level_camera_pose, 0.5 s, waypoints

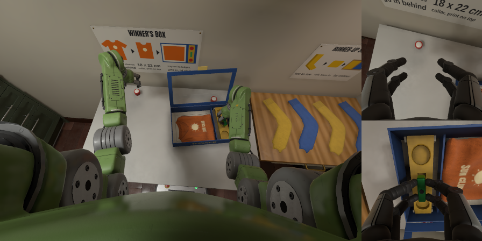R 262 788 386, 0 100 -1, -100 0 -7, 13, tips 18 -15 145, 18 14 145, -18 14 145, -18 -14 145. L -279 645 542, -5 93 37, 99 0 13, 64, tips 18 40 147, 18 -40 146, -18 -40 147, -18 40 147. Base. Camera 871, 0 90 44, 100 0 0
R566697347500600499400500493013t500500500i500500500m500500500r500500500 L430661386495593537599500513064t500500500i500500500m500500500r500500500 B500500500

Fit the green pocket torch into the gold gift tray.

R566698348500600500400500492000t500512495i500484493m500482492r500519492 L430661386495593537599500513065t500499500
